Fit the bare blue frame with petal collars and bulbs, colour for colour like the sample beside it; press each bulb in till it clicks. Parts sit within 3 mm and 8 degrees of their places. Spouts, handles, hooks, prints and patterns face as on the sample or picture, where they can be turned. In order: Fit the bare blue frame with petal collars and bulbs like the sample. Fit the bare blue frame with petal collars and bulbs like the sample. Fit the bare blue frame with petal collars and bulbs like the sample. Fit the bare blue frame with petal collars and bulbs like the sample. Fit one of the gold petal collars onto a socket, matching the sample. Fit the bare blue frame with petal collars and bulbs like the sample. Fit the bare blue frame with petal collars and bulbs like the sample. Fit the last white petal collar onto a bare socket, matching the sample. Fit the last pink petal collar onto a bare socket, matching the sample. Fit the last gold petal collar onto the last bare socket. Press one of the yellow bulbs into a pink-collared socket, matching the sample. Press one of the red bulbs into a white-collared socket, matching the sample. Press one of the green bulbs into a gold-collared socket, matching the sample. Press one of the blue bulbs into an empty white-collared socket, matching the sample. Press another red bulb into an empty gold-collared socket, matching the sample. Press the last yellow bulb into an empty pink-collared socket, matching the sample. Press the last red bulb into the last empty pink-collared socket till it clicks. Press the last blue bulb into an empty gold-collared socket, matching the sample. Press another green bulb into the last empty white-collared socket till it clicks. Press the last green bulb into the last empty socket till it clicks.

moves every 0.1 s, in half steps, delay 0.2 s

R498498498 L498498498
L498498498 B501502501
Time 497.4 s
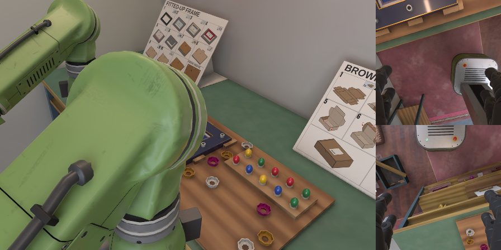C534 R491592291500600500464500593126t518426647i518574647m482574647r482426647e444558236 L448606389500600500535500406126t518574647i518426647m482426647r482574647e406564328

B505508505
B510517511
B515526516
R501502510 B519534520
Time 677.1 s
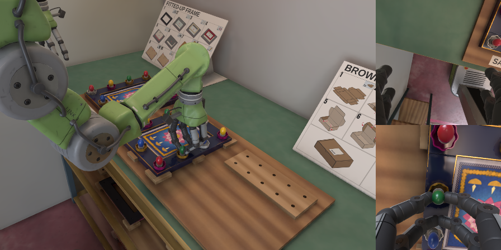C534 R504633415500600500428500569011t519487645i518514644m482505642r482495642e456585358 L379605508500600500580500439126t518574647i518426647m482426647r482574647e377563433

R500498498t500499500i500501500m500501499r500499499
R500496498t500501500i500498500m500499499r500501499
R500486496t500498500i500501500m500502500r500498500
R498472498t500490500i500509500m500513502r500487502
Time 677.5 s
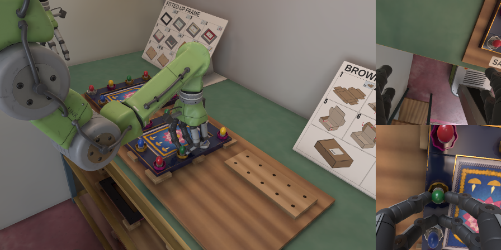C534 R504632415500600499428500569016t519485645i518516645m482507643r482492643e455585357 L379605508500600500580500439126t518574647i518426647m482426647r482574647e377563433

R500454498500498500500t500482501i500519500m500522503r500479503
R502438496500492500500t500479501i500522501m500526503r500474503
R509426491500482500500t500480501i500521501m500525502r500475502
R518422482500474500500t500486501i500515501m500520501r500480501
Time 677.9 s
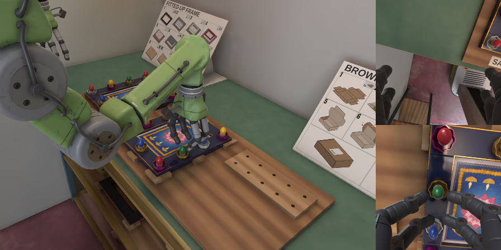C534 R504625415500600500427500568039t519472646i518527646m482521645r482479645e456583358 L379605508500600500580500439126t518574647i518426647m482426647r482574647e377563433

R531436471500468500500i500508500
R542456461498466500500m500507500
R549478454498466500500
R555492450500466500500
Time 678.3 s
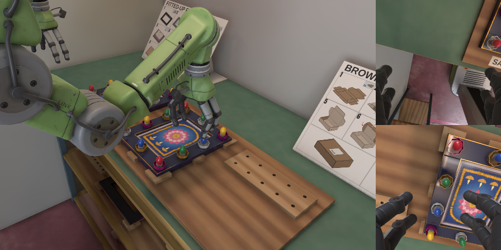C534 R509611411501600501415500553074t519455647i518545647m482543646r482456647e459575359 L379605508500600500580500439126t518574647i518426647m482426647r482574647e377563433

R551500452500472500500r500499500
R544502459500480500500
R529506471500488500500
R518506482498494498500
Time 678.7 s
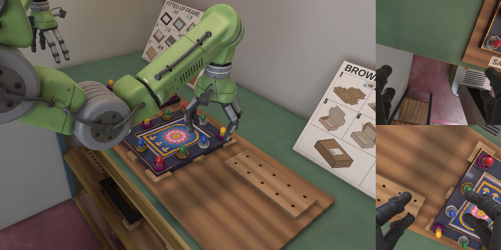C534 R520609401500600500406500533074t519455647i518545646m482545646r482455647e463573357 L379605508500600500580500439126t518574647i518426647m482426647r482574647e377563433

R507504491
R502500496
hold
hold
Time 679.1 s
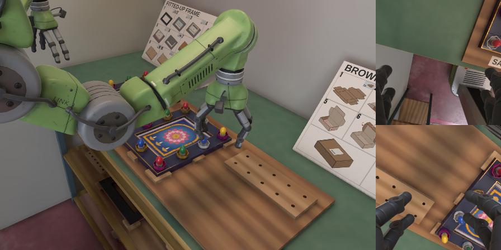C534 R524610398500600499404500529074t519455647i518545646m482545646r482455647e463573357 L379605508500600500580500439126t518574647i518426647m482426647r482574647e377563433

hold
hold
hold
hold
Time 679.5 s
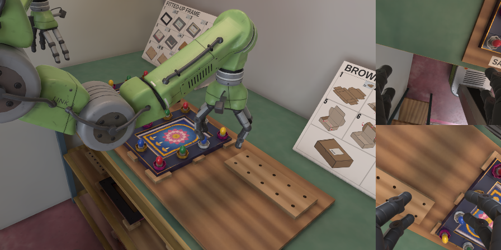C534 R524610398500600499404501529074t519455647i518545646m482545646r482455647e463573357 L379605508500600500580500439126t518574647i518426647m482426647r482574647e377563433

hold
hold
hold
hold
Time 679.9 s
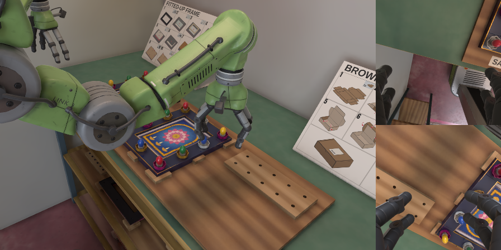C534 R524610398500600499404501529074t519455647i518545646m482545646r482455647e463573357 L379605508500600500580500439126t518574647i518426647m482426647r482574647e377563433

done
